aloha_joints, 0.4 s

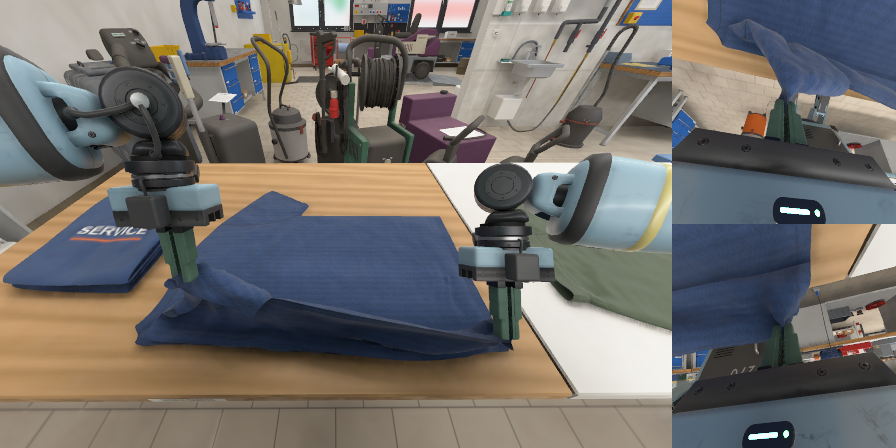R joints 130 49 -105 106 132 -107 58, 360 -252 95, -72 1 -70, -1 -100 0, 4. L joints 144 44 -102 105 -51 102 -119, 409 214 171, -44 -1 -90, 0 -100 1, 4. Torso joints 346. Base. Head 0 42. Camera 218 0 433, 74 0 -67, 0 -100 0
[2.513, 0.771, -1.785, 1.829, -0.885, 1.788, -2.078, 0.03, 2.274, 0.862, -1.828, 1.842, 2.301, -1.863, 1.017, 0.04, 0.346, 0.000, 0.000, 0.000, -0.001, 0.734]

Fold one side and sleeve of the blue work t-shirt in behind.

[2.580, 0.856, -1.758, 2.035, -0.837, 1.746, -1.956, 0.03, 2.295, 0.903, -1.854, 1.936, 2.312, -1.822, 1.050, 0.02, 0.347, 0.000, 0.000, 0.000, -0.002, 0.734]
